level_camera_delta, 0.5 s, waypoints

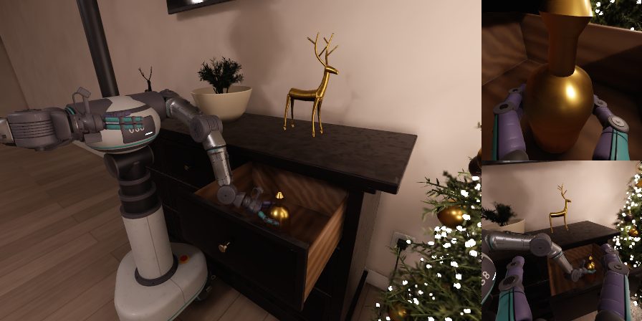R -249 117 530, 78 7 62, 61 5 -79, 83, tips 0 -50 96, 8 49 97, -8 49 97. L 94 467 621, 90 37 -23, -25 0 -97, 66, tips 0 36 97, 8 -42 98, -8 -42 98. Camera 1120, -2 40 92, 100 4 0

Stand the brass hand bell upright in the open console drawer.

R500500500 L500512500500500500486t500491500i500507501m500507501
